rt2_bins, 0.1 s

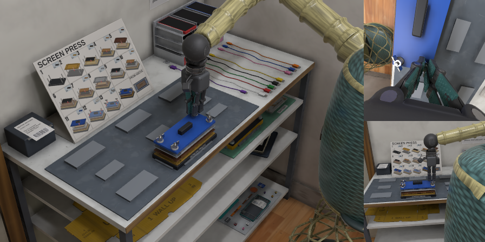R 625 11 102, 0 0 -100, 95 -31 0, 10. Base. Camera 80 1346 1107, 33 -74 -59, -91 -40 0

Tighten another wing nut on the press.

0 128 128 128 128 128 88 237 128 128 128
